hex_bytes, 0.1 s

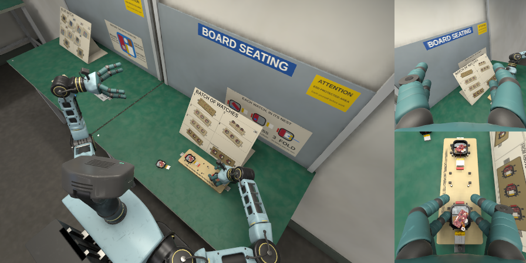R 96 1018 478, -46 80 38, 63 -1 78, 36, tips 19 -26 131, 19 26 131, -19 27 131, -19 -27 131. L -313 596 697, 97 7 25, 22 28 -94, 112, tips 19 66 131, 19 -66 131, -19 -66 131, -19 66 131. Base. Camera 1891, 0 81 59, 100 0 0

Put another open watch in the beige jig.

7FE7FA80B81380280BAC9800800800800800800800800800800800800800800800800800800000800800800800800800800800800800800800800800800
